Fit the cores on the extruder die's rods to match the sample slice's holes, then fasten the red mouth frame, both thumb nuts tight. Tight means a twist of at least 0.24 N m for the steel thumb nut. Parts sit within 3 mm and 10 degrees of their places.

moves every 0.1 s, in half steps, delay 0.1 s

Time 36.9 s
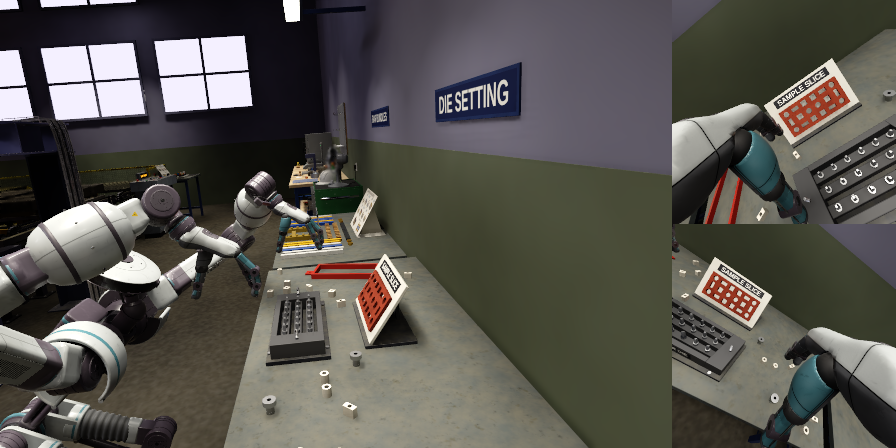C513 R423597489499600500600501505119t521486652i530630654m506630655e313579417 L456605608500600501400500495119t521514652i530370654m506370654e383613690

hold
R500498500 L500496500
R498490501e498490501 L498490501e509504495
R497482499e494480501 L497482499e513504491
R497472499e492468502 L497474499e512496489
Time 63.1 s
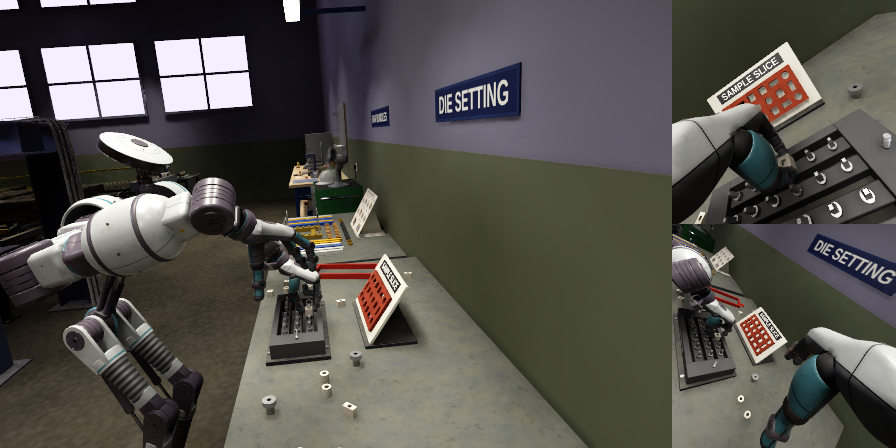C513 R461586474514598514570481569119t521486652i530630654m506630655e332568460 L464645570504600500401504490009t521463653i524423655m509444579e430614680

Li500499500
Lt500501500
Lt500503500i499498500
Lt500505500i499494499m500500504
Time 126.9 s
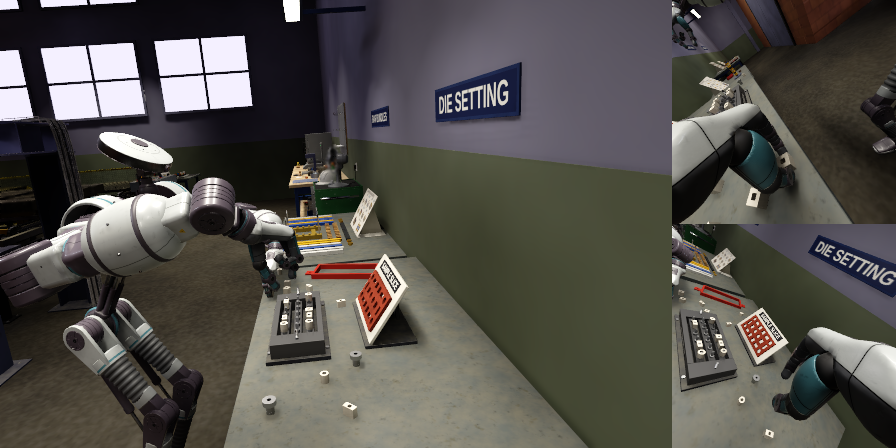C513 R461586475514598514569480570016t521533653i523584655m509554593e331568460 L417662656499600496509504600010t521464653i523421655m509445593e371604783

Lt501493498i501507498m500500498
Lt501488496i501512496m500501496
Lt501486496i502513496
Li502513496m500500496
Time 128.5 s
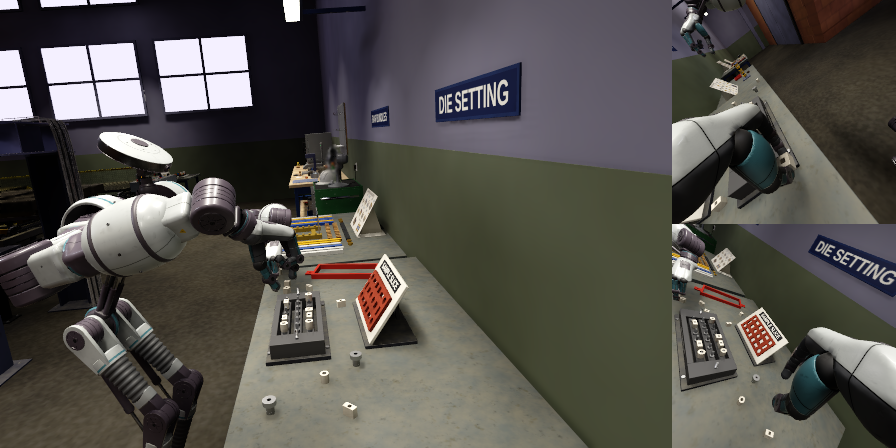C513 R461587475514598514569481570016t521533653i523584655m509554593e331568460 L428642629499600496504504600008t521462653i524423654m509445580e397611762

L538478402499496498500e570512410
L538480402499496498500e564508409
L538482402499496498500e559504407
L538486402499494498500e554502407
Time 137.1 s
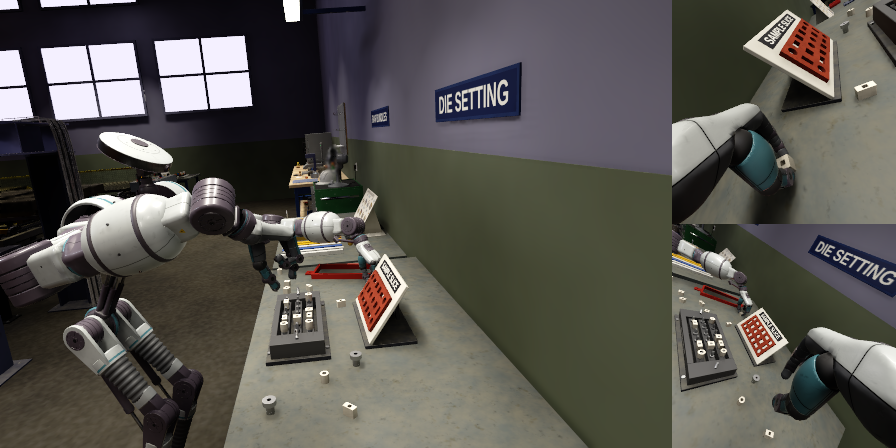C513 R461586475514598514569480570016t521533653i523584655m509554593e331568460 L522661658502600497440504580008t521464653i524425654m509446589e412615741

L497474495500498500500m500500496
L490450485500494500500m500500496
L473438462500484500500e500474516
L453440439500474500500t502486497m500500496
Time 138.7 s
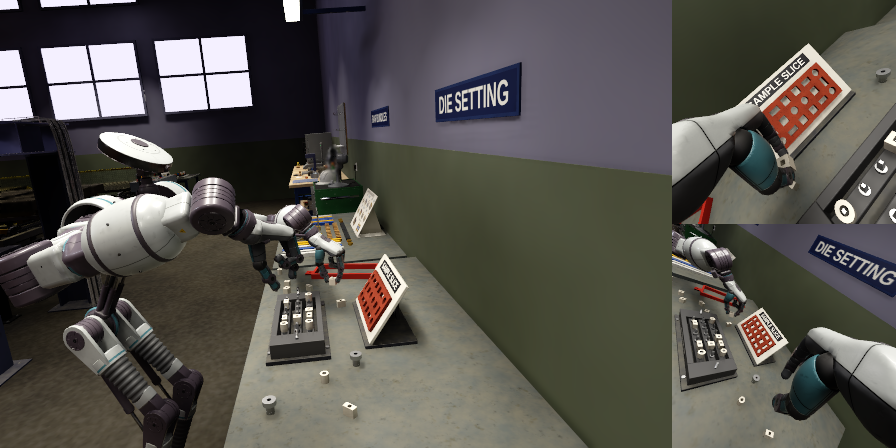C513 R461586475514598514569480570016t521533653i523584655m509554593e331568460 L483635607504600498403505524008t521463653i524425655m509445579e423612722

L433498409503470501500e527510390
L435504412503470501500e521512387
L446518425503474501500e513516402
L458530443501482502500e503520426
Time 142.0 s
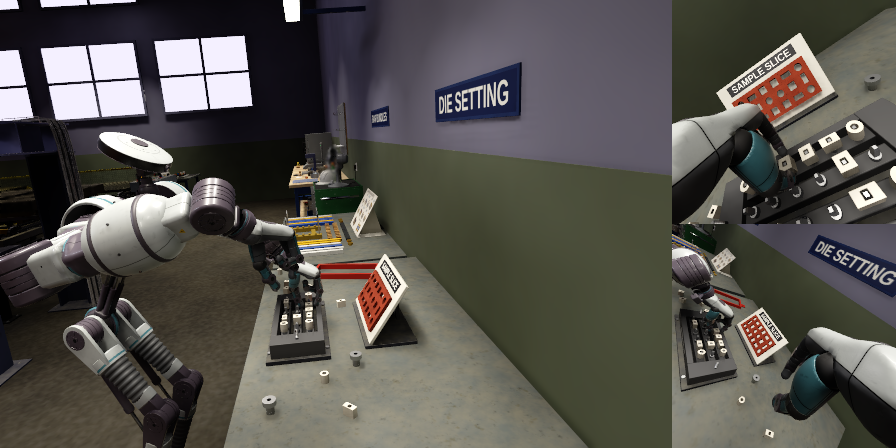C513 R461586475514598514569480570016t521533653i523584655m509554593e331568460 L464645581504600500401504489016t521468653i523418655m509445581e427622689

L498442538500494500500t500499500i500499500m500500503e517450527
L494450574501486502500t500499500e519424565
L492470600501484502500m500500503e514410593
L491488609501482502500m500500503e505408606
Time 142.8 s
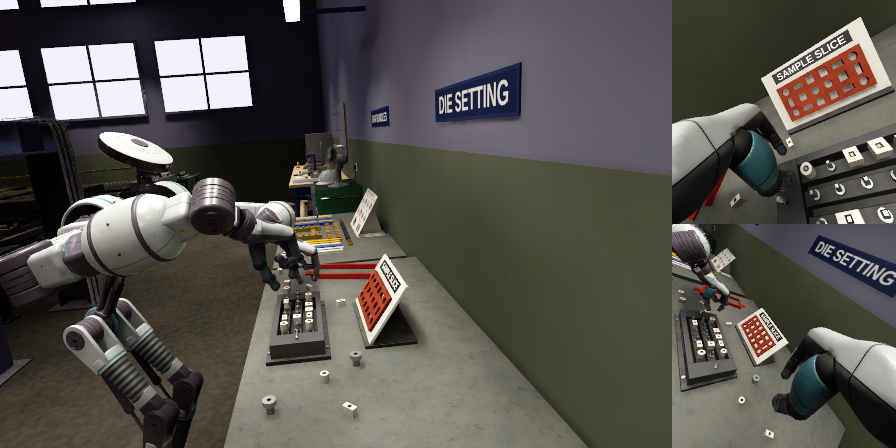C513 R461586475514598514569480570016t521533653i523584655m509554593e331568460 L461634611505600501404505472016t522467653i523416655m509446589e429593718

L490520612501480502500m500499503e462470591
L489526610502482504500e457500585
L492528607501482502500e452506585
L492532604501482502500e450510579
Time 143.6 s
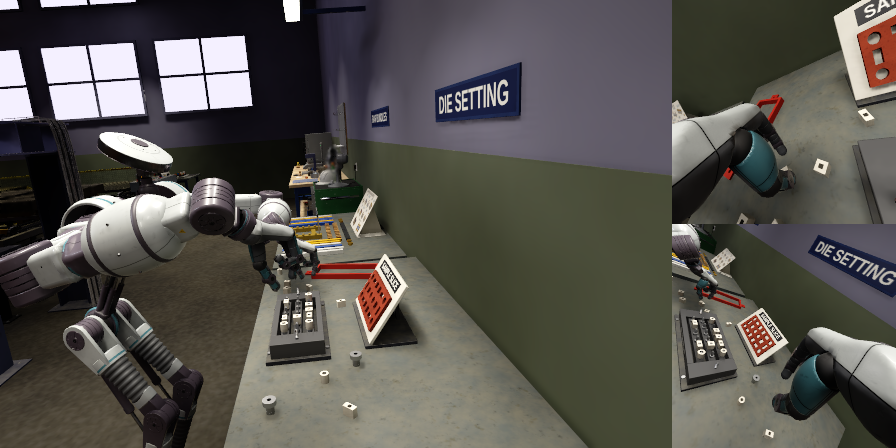C513 R461586475514598514569480570016t521533653i523584655m509554593e331568460 L457646656503600502415504448017t522468653i523416655m509445593e411587754

L498536530500494500500
L499518510
hold
hold
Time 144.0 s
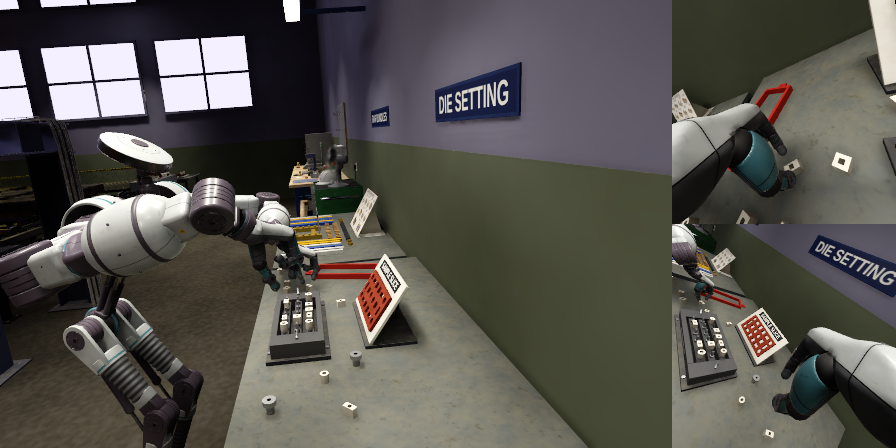C513 R461586475514598514569480570016t521533653i523584655m509554593e331568460 L457654664503600502417504444017t522468653i523416655m509445593e406590759

hold
L503516501500498500500t500499500i500503500
L504532500t500495500i501506500
L502538499
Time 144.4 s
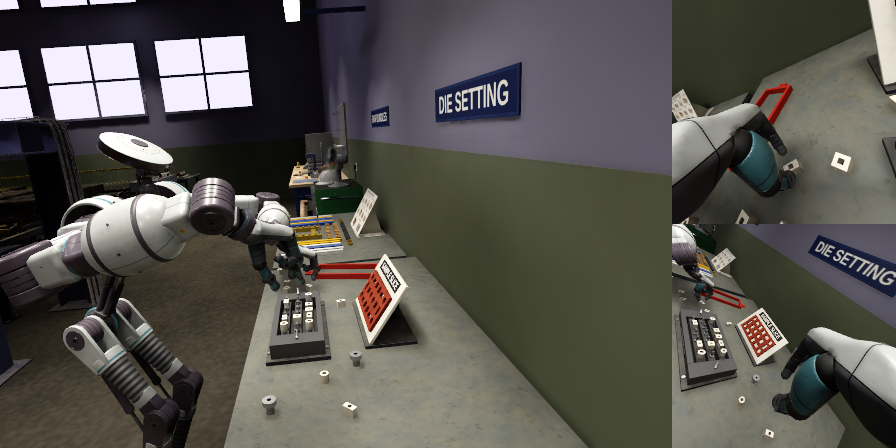C513 R461586475514598514569480570016t521533653i523584655m509554593e331568460 L457655664503600502418504443017t522468653i523417655m509445593e406591759

L500532500t500496500i501506500
L500518500t500496500i501506500
Li500506500
Lt499496500i500506500
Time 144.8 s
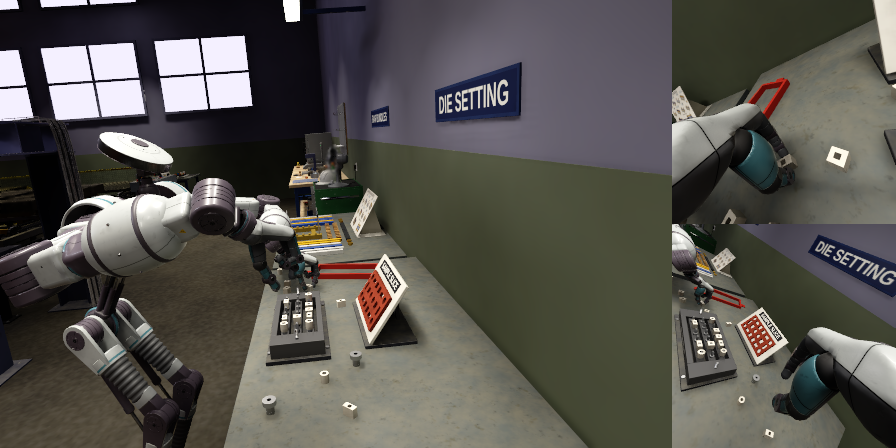C513 R461587475514598514569480570016t521533653i523584655m509554593e331568460 L457661664503600502418504443007t522463653i524425655m509445593e406594758

Lt500496500i500502500
Lt500496499i501505498m500501499
Lt501491497i502510496m500501496
Lt501487496i502515495
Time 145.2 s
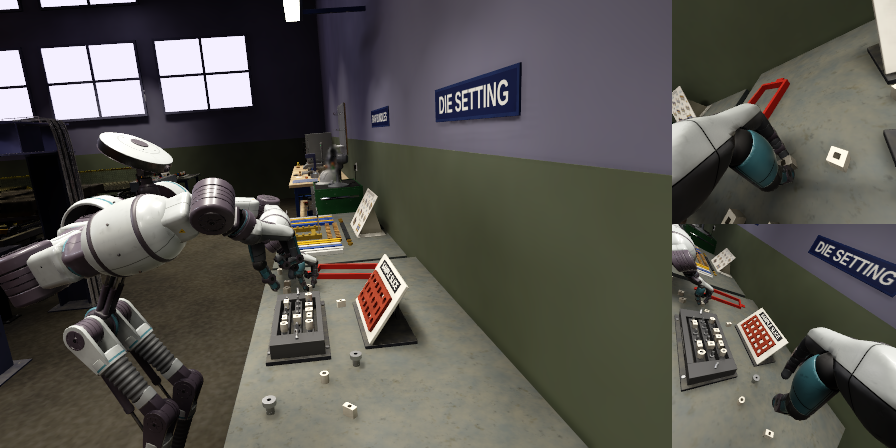C513 R461586475514598514569480570016t521533653i523584655m509554593e331568460 L457661664503600502418504443004t521460653i524428655m509445593e406594758

Li502513496m500500496
Lt501486496i502514495m500500496
Lt502486496m500500496
L500496500m500500496
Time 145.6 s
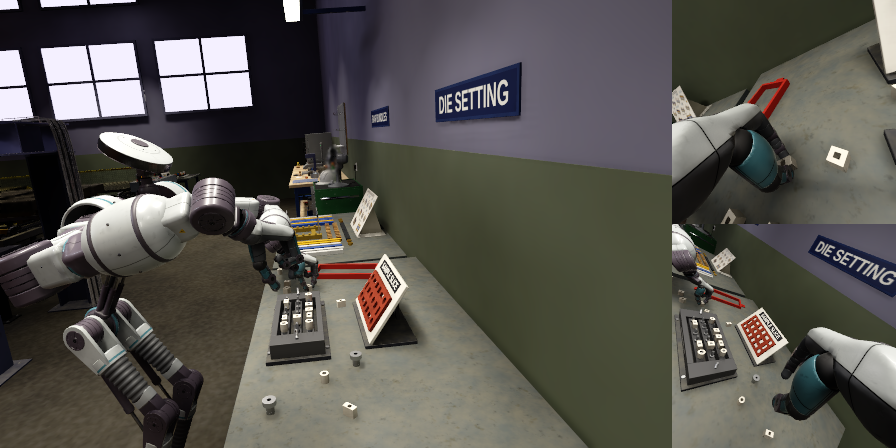C513 R461586475514598514569480570016t521533653i523584655m509554593e331568460 L457661664503600502418504443002t521460653i524429655m509446588e406594758

L500474496e506484494
L501450486500504500500i502513496m500500496e511474492
L504434457500512500500e525472475
L505436429501518502500t503486496m500500496e540478456
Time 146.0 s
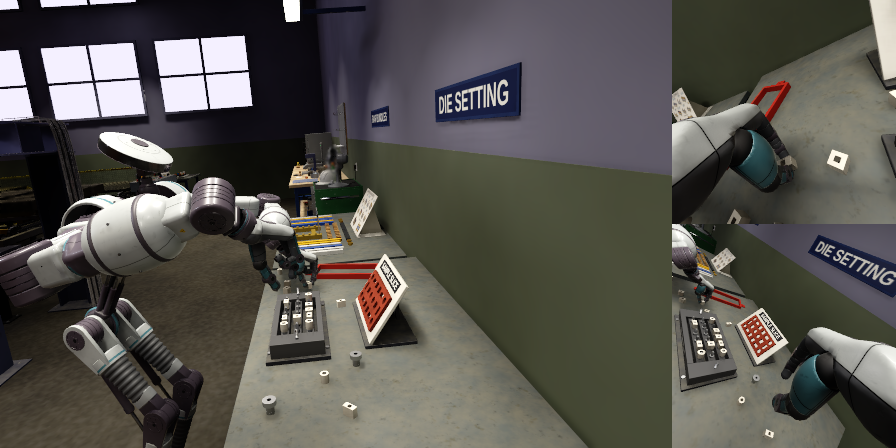C513 R461586475514598514569480570016t521533653i523584655m509554593e331568460 L457656663504600502417504444002t521460653i524429655m509446583e407591758

L510440408500520500500e549482439
L510452401500522500500m500499498e551484434
L510460399500522500500e550484428
L510464399500520500500e548488424
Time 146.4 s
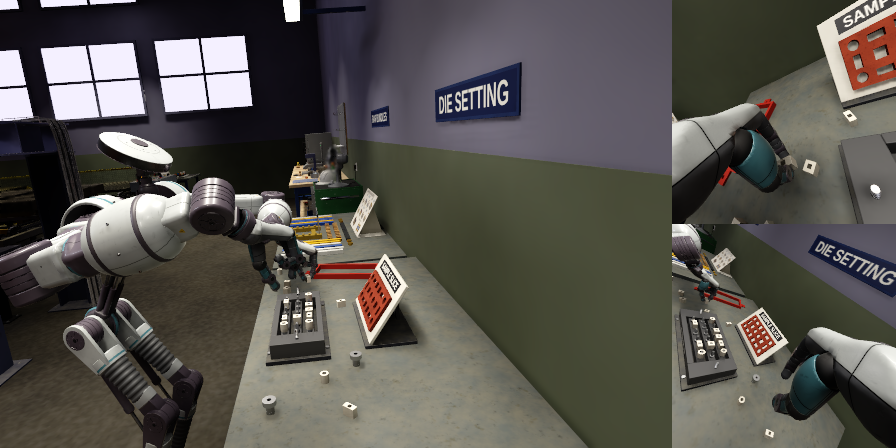C513 R461586475514598514569480570016t521533653i523584655m509554593e331568460 L459644645503600502410504456002t521460653i524429655m509445579e416587746

L510466397500520500500e546484425
L509472395500522500500e542488423
L508476393500522500500e538490423
L508482393497522499500e533492421
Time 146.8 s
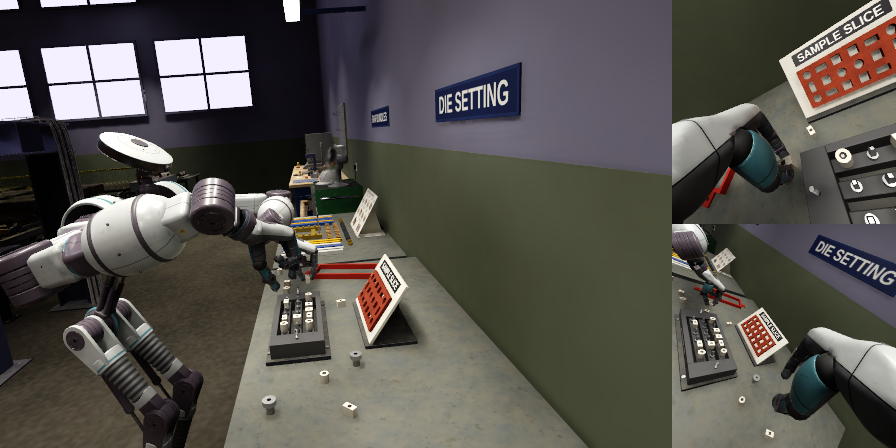C513 R461587475514598514569481570016t521533653i523584655m509554593e331568460 L460637623503600502404504471002t521460653i524429655m509445579e426584729

L508488393497522499500e529494423
L509496398497520499500e525498420
L507514412497518499500e519508433
L506528435499514498500e511516453
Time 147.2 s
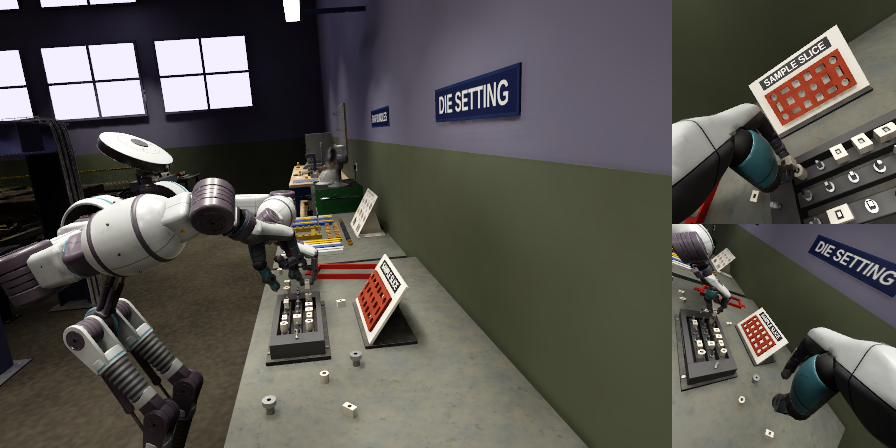C513 R461586475514598514569480570016t521533653i523584655m509554593e331568460 L462634601503600501401503486002t521460653i524429655m509445579e432582712

L504526466e505514475
L501512490
hold
L499502503
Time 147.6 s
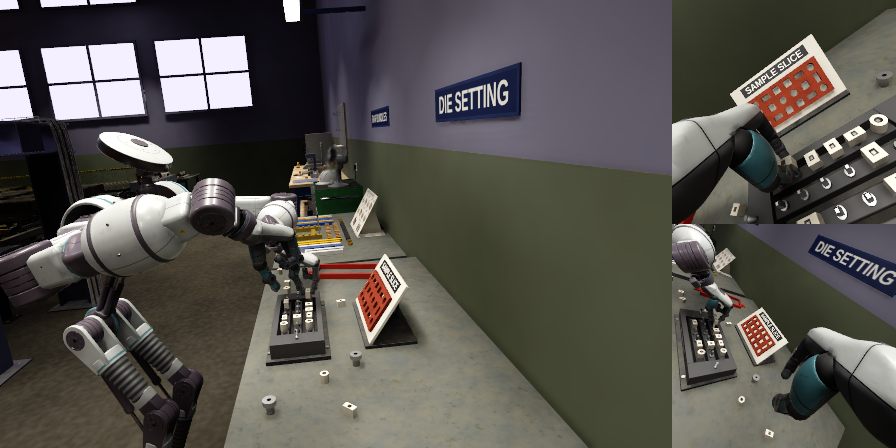C513 R461586475514598514569480570016t521533653i523584655m509554593e331568460 L463639592504600501400504492002t521460653i524429655m509445579e434584704

hold
hold
L500504500500494500500
L500508500500488500500
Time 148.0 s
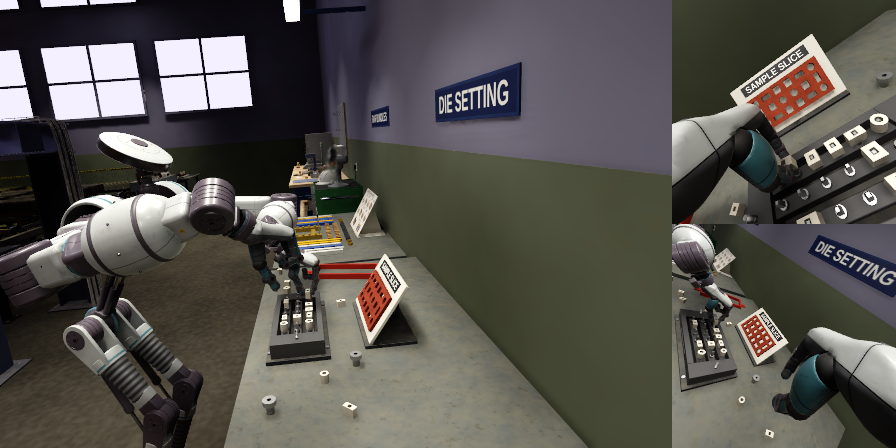C513 R461586475514598514569480570016t521533653i523584655m509554593e331568460 L463639592504600501400504492002t521460653i524429655m509445579e434585705

L499514498500490500500
L500518500
L500520500500498500500
L501520502
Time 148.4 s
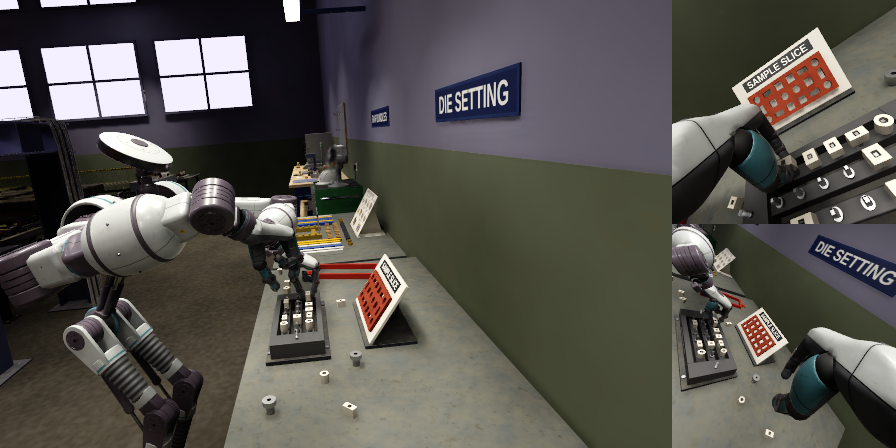C513 R461586475514598514569480570016t521533653i523584655m509554593e331568460 L463642592504600501401504486002t521460653i524429655m509445579e434587703

L500520500
L500518500
L500512500
hold
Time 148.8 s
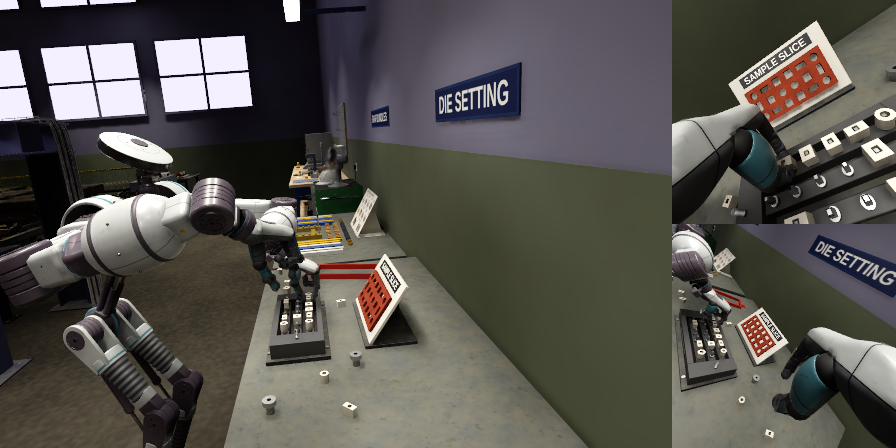C513 R461586475514598514569480570016t521533653i523584655m509554593e331568460 L463646592504600501401504486002t521460653i524429655m509445579e434589703

hold
hold
Lt502493498i501507498
L500500500t500501500i500501500
Li500499500
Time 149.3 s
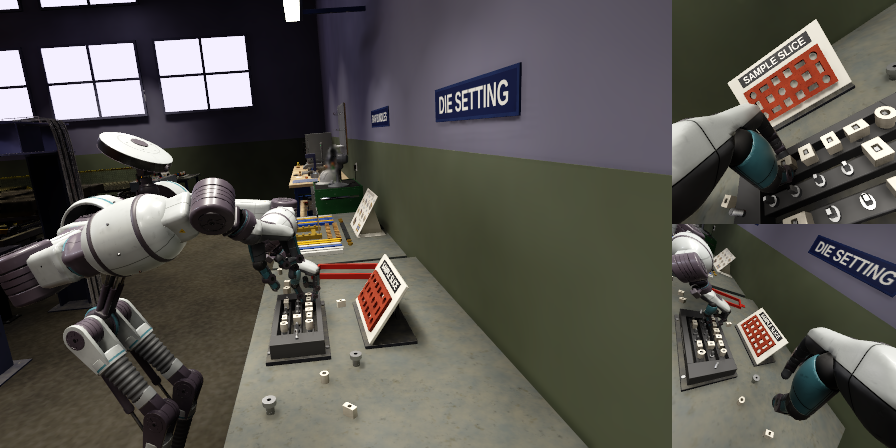C513 R461586475514598514569480570016t521533653i523584655m509554593e331568460 L463646592504600501401504486003t522460653i524429655m509445579e434590703

hold
L500502500t500500499i500499500
Lt500501500i500499500
Lt500504500i499496500
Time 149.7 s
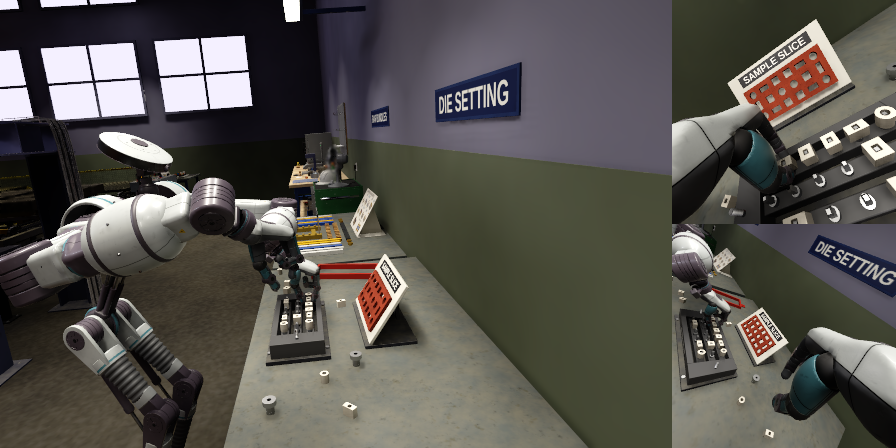C513 R461586475514598514569480570016t521533653i523584655m509554593e331568460 L463646592504600501401504486005t521462653i524427655m509445579e434590703

Lt500505500
Lt500503500i499496500m500500502
Lt500500501i499496499m500503505
L500486500t500501500i499496499m500501508e503486501
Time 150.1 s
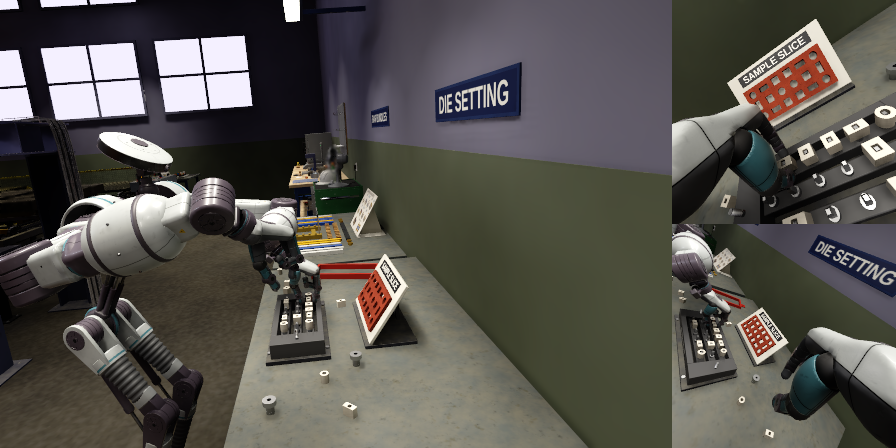C513 R461586475514598514569480570016t521533653i523584655m509554593e331568460 L463647592504600501401504486012t521466653i523423655m509445579e434590703

L500464500t500504500i499493500e504474503
L500442513500504500500t500508500i499491500m500500503e500468516
L499434537500510500500t500505500m500500503e492462548
L498446564500518500500e481466583
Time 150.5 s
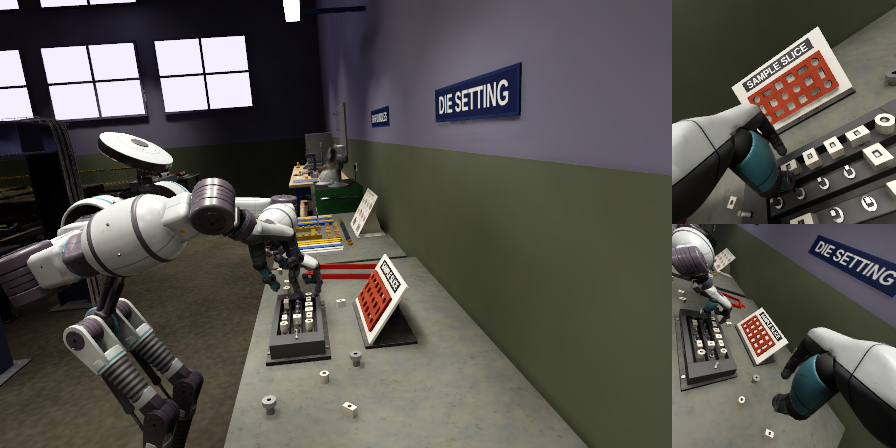C513 R461586475514598514569480570016t521533653i523584655m509554593e331568460 L463640592504600501401504487019t521470653i523416655m509446587e434586704

L497476588498522501500i500499500m500500503e467484608
L497504599499522503500m499500503e456500621
L498520601499522503500e447504621
L498530597500522500500m500499502e441506618
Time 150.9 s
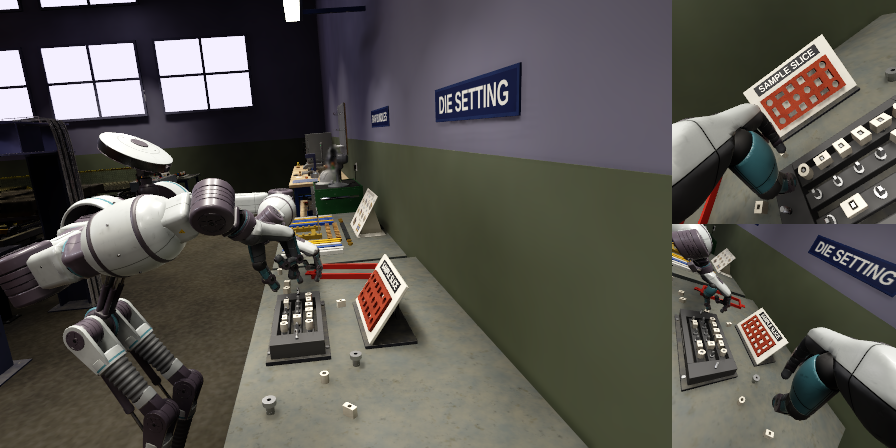C513 R461586475514598514569480570016t521533653i523584655m509554593e331568460 L462634609504600500400504501022t521472653i522412655m509447590e428581725

L497538595500524500500m500499502
L497544592498524501500
L498552590498522501500
L499556578498520501500e433512579
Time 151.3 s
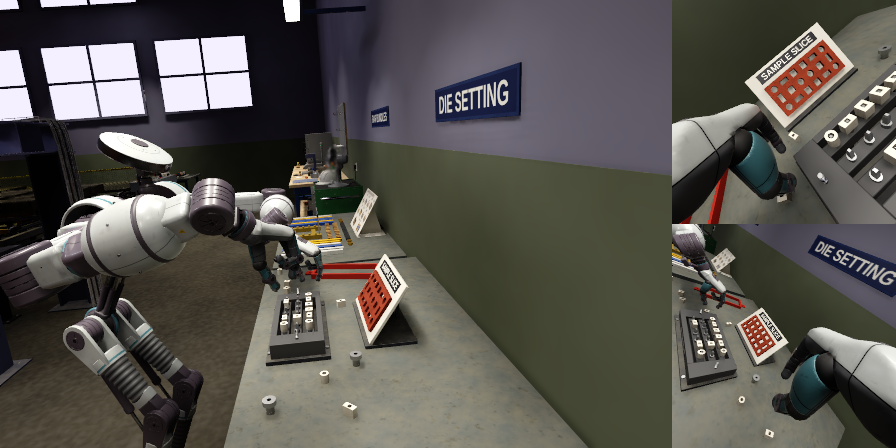C513 R461586475514598514569480570016t521533653i523584655m509554593e331568460 L462641629504600500402504518023t521472653i522412655m509446593e415584749

L497558558500516500500e449510557
L498546535500510500500
L498528513
L501510502
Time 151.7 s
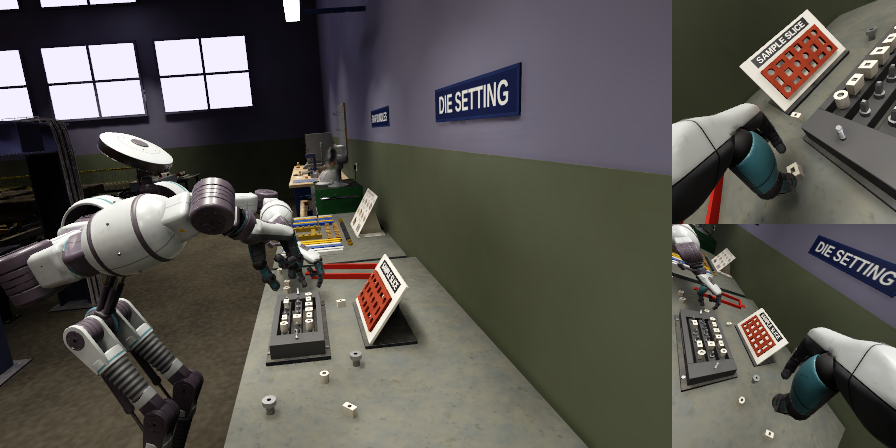C513 R461586475514598514569480570016t521533653i523584655m509554593e331568460 L462653642504600499405504530023t521472653i522412655m508446593e404587762

hold
hold
hold
L502516499t500497500i500503500
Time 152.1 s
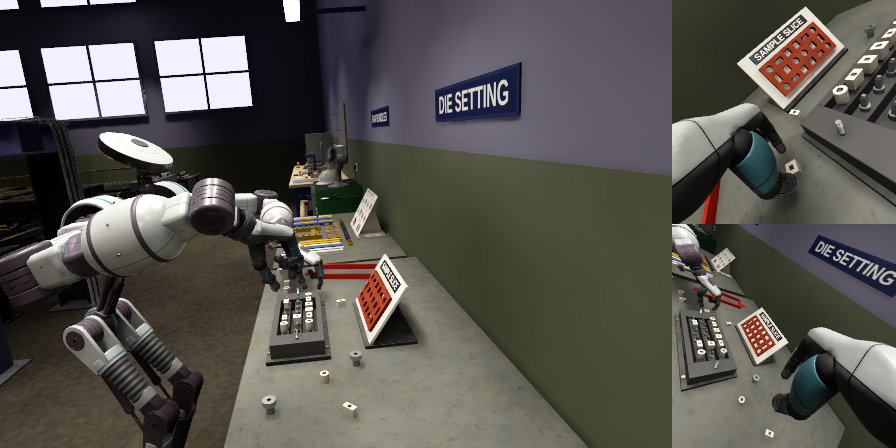C513 R461586475514598514569480570016t521533653i523584655m509554593e331568460 L462654642504600499405504530023t521472653i522412655m508446593e403587762

L503534496t500495500i500504500
L501540497i500505500
L500534500t500496500i500505500
L500518500t500497500i500505500
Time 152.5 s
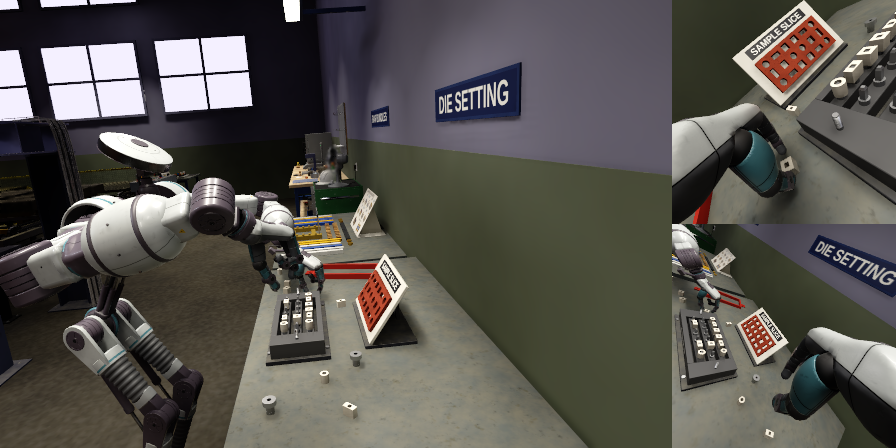C513 R461587475514598514569480570016t521533653i523584655m509554593e331568460 L462659642503600499405503530017t521468653i523415655m508446593e404590761

Lt500497500i500505500
L500500500t500496500i501505500
Lt500496500i501505500
Lt500499500i501505500
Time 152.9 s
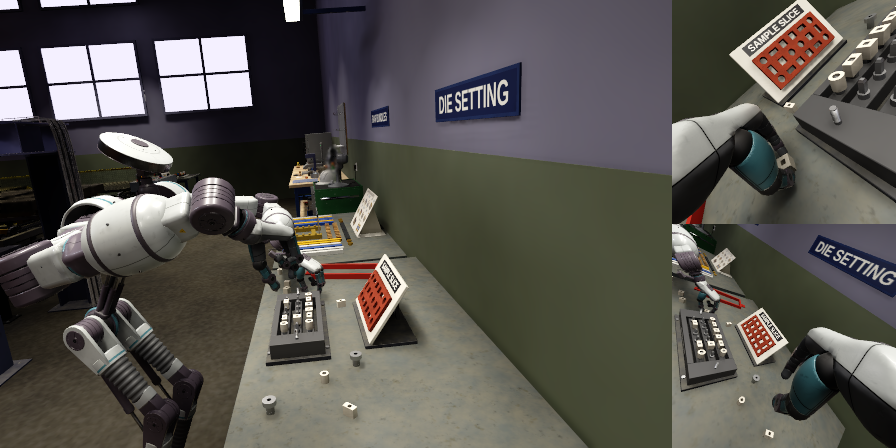C513 R461586475514598514569480570016t521533653i523584655m509554593e331568460 L462662642504600499405504530011t521465653i523421655m508446593e404592761

Lt500496499i500504499m500500499
Lt501491498i501509497m500500496
Lt502486496i502513495
Li502512496m500500496
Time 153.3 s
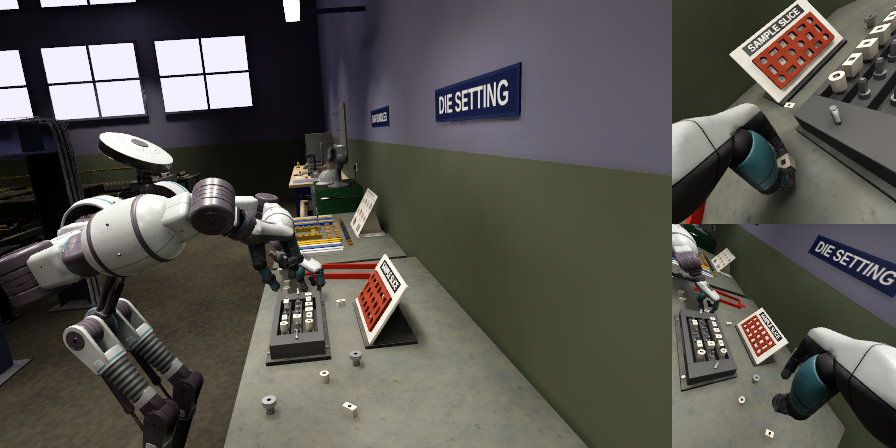C513 R461586475514598514569480570016t521533653i523584655m509554593e331568460 L462662642504600499405504530009t521464653i524424655m508446591e403592761

Lt501485496i502513496m500500496
L500494500m500500496
L499472498m500500496e503482501
L499446494500498500500e506470499
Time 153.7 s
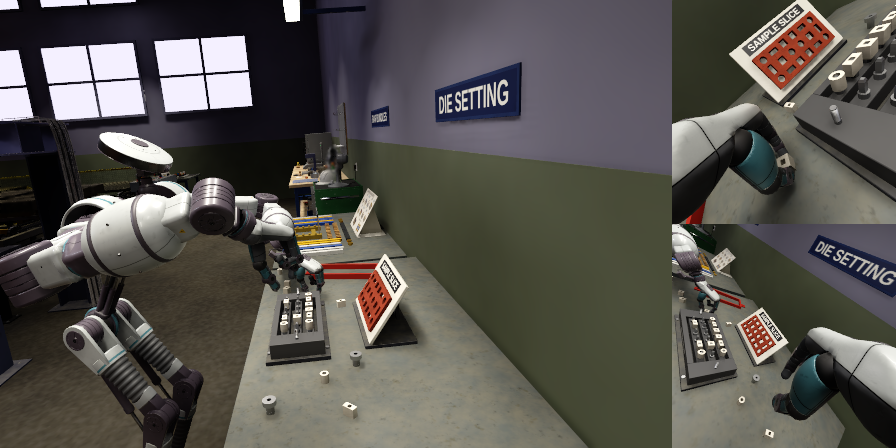C513 R461586475514598514569480570016t521533653i523584655m509554593e331568460 L462661642504600499405504530008t521463653i524424654m509445586e403591761

L494422476500492500500m500500496e522466481
L487410455500486500500e537472464
L482416433500484500500t502486496m500500496e555474441
L479428418501484502500e565474422
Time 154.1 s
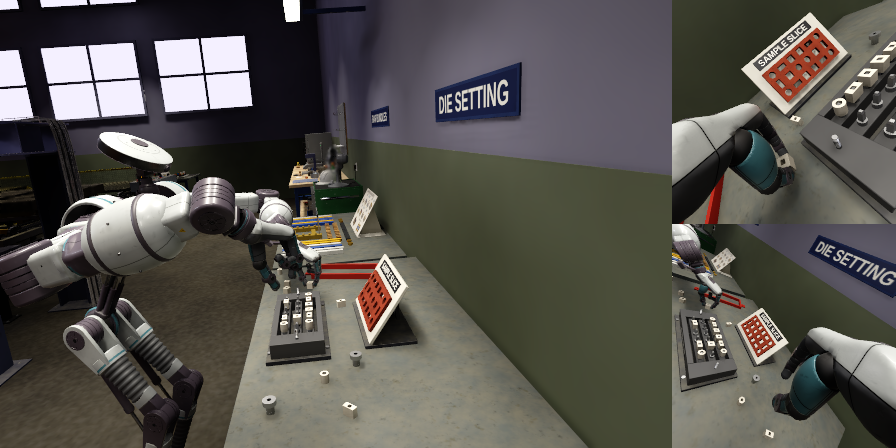C513 R461586475514598514569480570016t521533653i523584655m509554593e331568460 L461647637504600499403504525008t521463653i524424654m509445582e407585758

L476442409501486502500m500499498e569480404
L475450402503486501500e570482394
L470462398503484501500e569486383
L470470394502484499500e563488373
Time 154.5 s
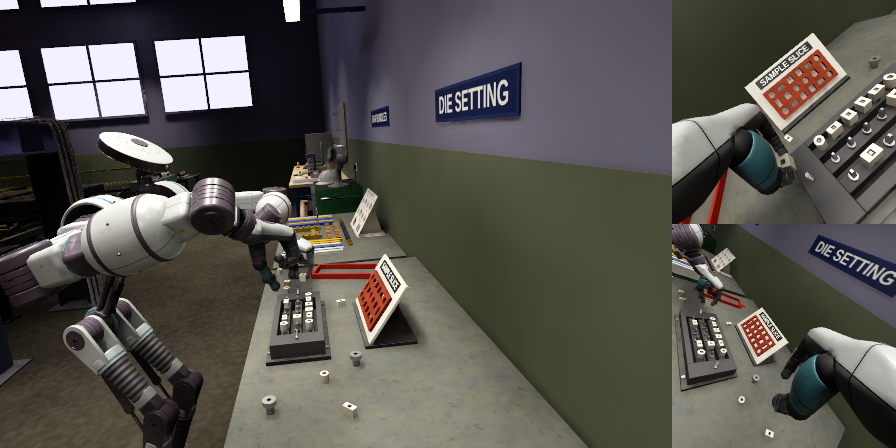C513 R461586475514598514569480570016t521533653i523584655m509554593e331568460 L456634619504600499401504514008t521462653i524424655m509445579e421581740

L472480393500484500500e554492369
L470492394500484500500e545498369
L470506394500486500500e537506371
L473520399502486499500e528514371
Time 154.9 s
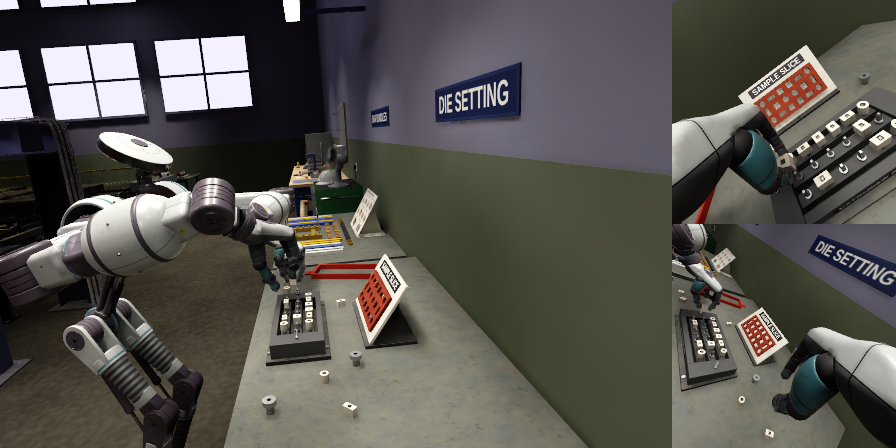C513 R461587475514598514569481570016t521533653i523584655m509554593e331568460 L449629597504600499400504502008t521462653i524424655m509444579e432580713

L479540423502488499500e517526400
L484550449500490500500e506532435
L490542478e502524470
L497518495
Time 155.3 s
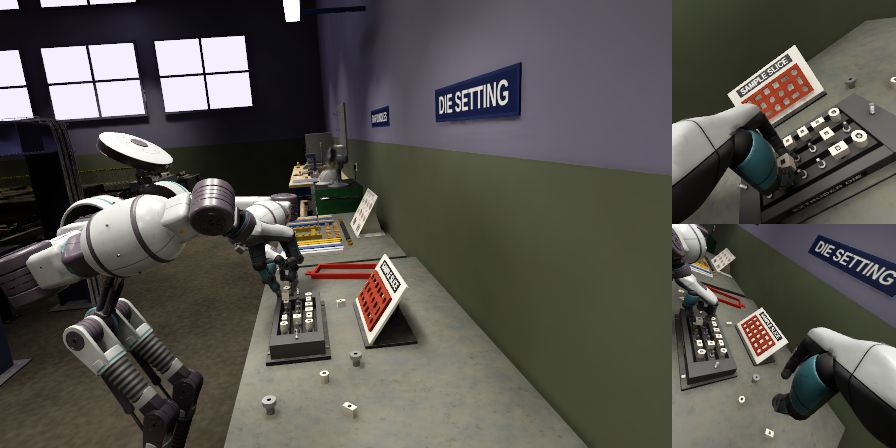C513 R461587475514598514569480570016t521533653i523584655m509554593e331568460 L444637580503600501400503493008t521462653i524424655m509444579e436584692

L501504502
Lt503486497
hold
hold
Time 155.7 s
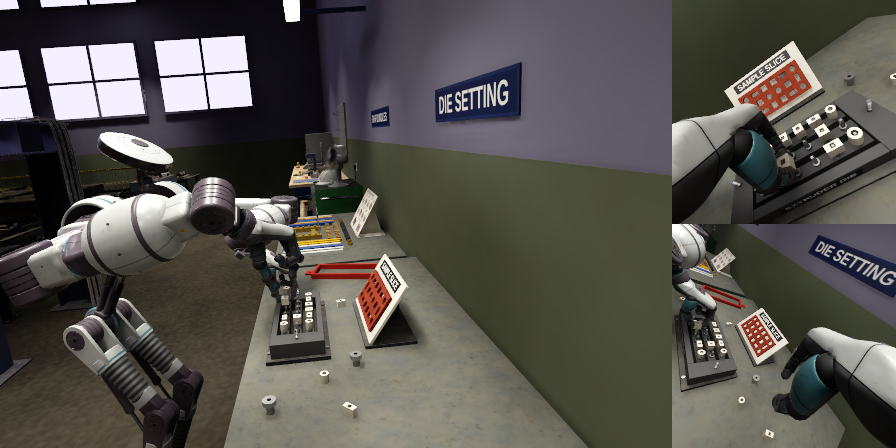C513 R461586475514598514569480570016t521533653i523584655m509554593e331568460 L444639580504600500400504492008t521462653i524424655m509444579e436586691

L500504500500496500500e501494497
L500510500500492500500e501486490
L499514498e502482492
L499518498e502486495
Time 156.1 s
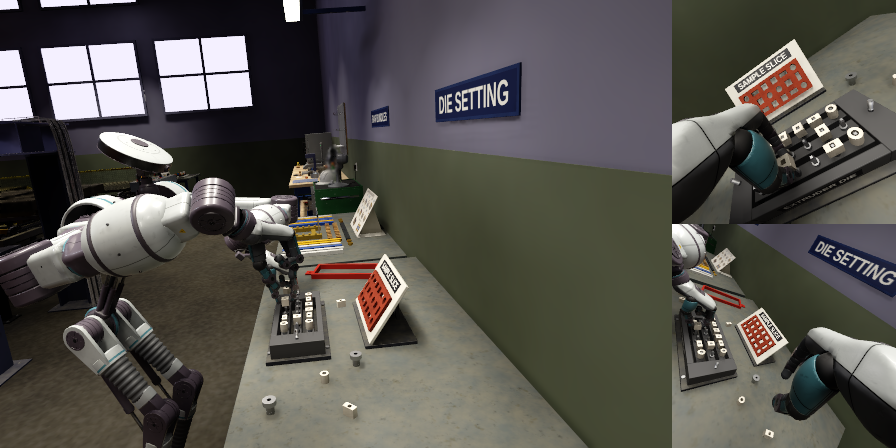C513 R461586475514598514569480570016t521533653i523584655m509554593e331568460 L444640580503600500401503489008t522463653i524424655m509444579e436584690

L500518500e501494497
L500516500
L500512500
hold
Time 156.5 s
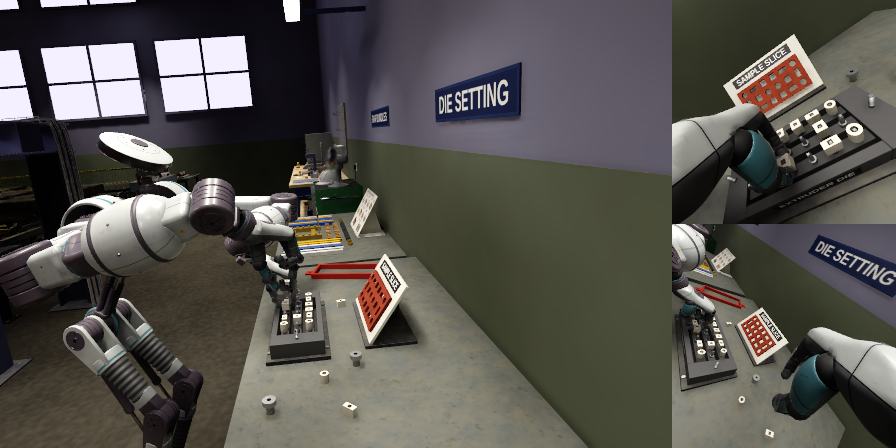C513 R461587475514598514569480570016t521533653i523584655m509554593e331568460 L444644579504600500401504489008t522463653i524424655m509444579e436583689

L500500500
hold
Lt502490497i502510497
Lt500496499i500503499
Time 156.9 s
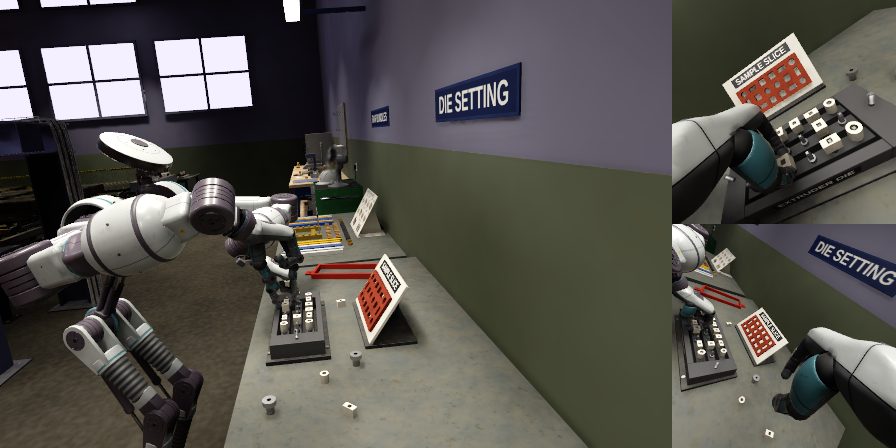C513 R461586475514598514569480570016t521533653i523584655m509554593e331568460 L444645579504600500401504489008t522463653i524424655m509444579e436584689

L500502500t500501500i500499500
hold
Lt500501500
Lt500501500i500499500
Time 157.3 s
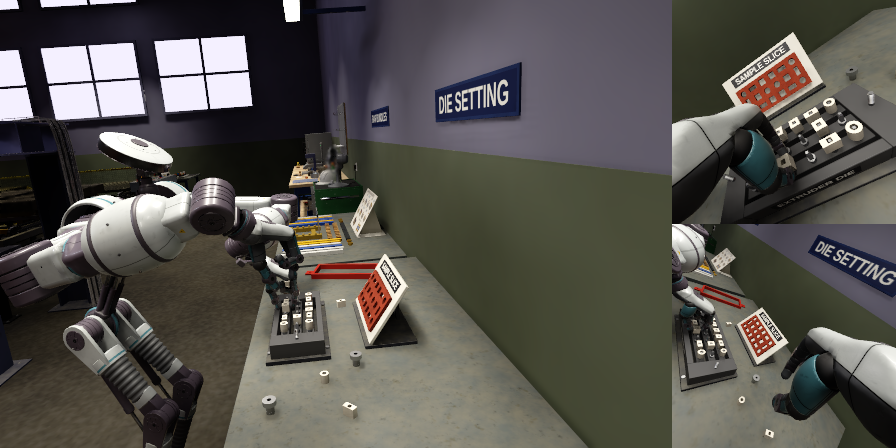C513 R461586475514598514569480570016t521533653i523584655m509554593e331568460 L444645579503600500401503489011t521464653i524422655m509444579e436584689

Lt500503500i499497500
Lt500504500i499496500
Lt500503500m500500501
L500496500t501500500i500499500m500500502
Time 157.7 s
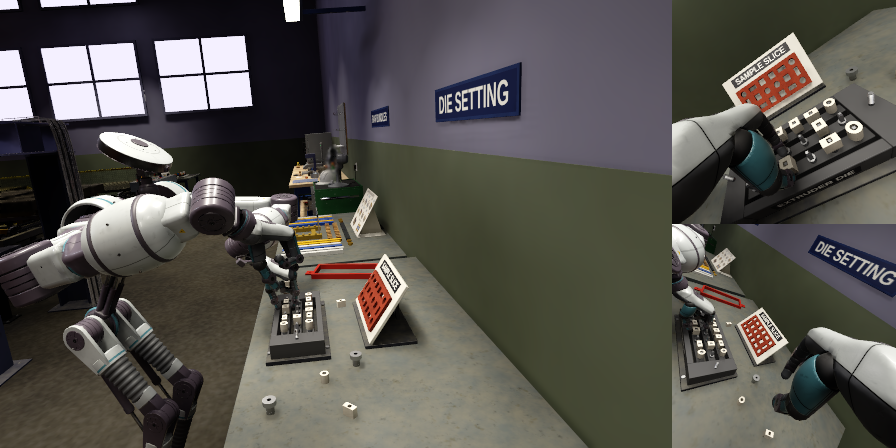C513 R461586475514598514569480570016t521533653i523584655m509554593e331568460 L444645579504600500401504489015t521467653i523419655m509444579e436584689

L500472500t500502500i499496500m500502509
L499448507500498500500t500504500i499495500m500501509e502464504
L492444541500486500500m500500504e501424522
L484454579500474500500i500498500m500500503e494394540
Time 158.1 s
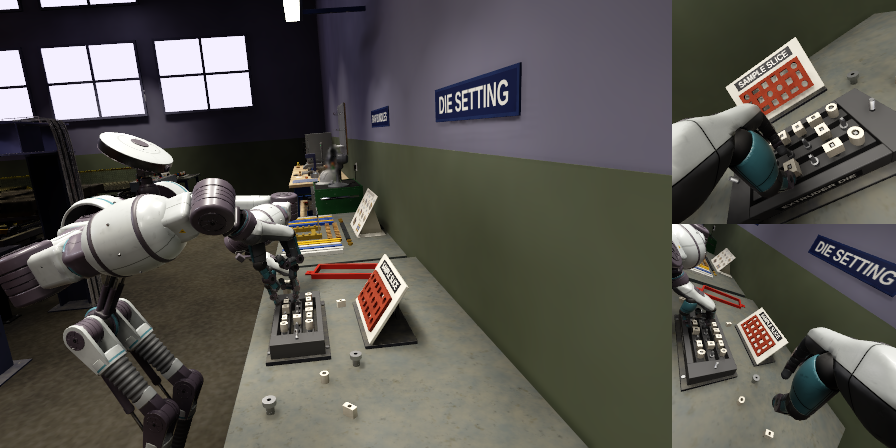C513 R461587475514598514569480570016t521533653i523584655m509554593e331568460 L444639580504600500401504488019t521469653i522414655m509446586e436580689

L480470602500466500500m500500503e487384552
L479486609501464502500e481386553
Re500502500 L478496612504462503500m500500503e476394549
L481498612504462503500m500500503e471402547
